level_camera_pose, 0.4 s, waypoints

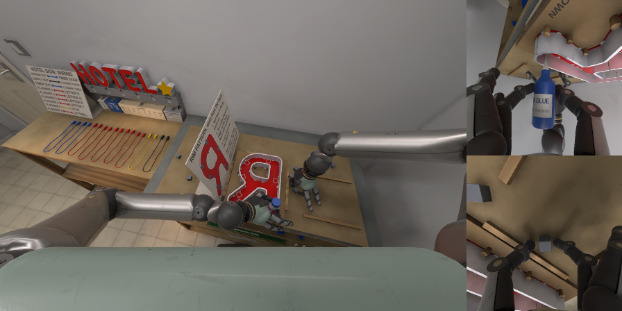R 294 694 294, 0 100 0, 54 0 -84, 29, tips 0 -24 145, 23 102 130, 0 23 147, -23 101 131. L 153 608 187, 71 64 30, -39 -1 92, 27, tips 0 24 144, 23 -78 145, 0 -21 146, -23 -78 145. Base. Head 0 55. Camera 729, 0 82 57, 100 0 0
R574673324500600500554500416029t500500500i500500500m500500500r500500500 L538652297571564530461499592027t500500500i500500500m500500500r500500500 B500500500 E500500

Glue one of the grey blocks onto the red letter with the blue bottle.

R574673324500600500554500416017t500507500m500493500r500502498 L536644298571564530461499592012t500492498m500513495
